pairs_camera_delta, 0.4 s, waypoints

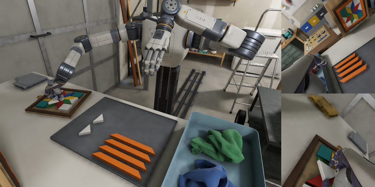R -496 39 977, -3 86 51, -96 -16 22, 21, tips 16 22 107, 17 70 108, 7 45 62, -10 43 56, -22 42 51. L 43 -107 660, -3 86 52, 45 -45 77, 96, tips 15 12 123, 21 -106 124, 4 -106 125, -13 -107 122, -28 -104 102. Base. Camera 608, 3 -86 -52

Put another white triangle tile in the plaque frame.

R: position x=-62 y=-27 z=+54 rotation rx=+0.2 ry=-3.6 rz=-2.3 grip=-15 thumb thumb_x=-1 thumb_y=+4 thumb_z=-2 index index_x=+1 index_y=-6 index_z=-3 middle middle_x=+0 middle_y=-1 middle_z=+1 ring ring_x=+0 ring_y=+0 ring_z=+0 little little_x=+0 little_y=+0 little_z=+0 | L: position x=+0 y=+0 z=+0 rotation rx=+0.0 ry=+0.0 rz=-0.1 | base forward=+0 left=+0 turn_left=+0.0
